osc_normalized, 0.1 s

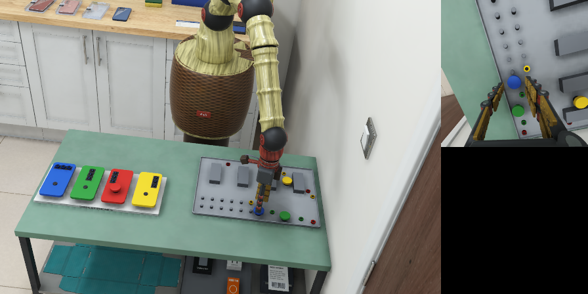R 654 283 61, 0 0 -100, -99 13 0, 51. Base. Camera 1853 207 1220, -78 -6 -62, -14 99 9

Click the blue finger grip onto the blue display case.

[0.000, -0.003, 0.000, 0.000, 0.000, 0.000, 0.24, 0.000, 0.000, 0.000]
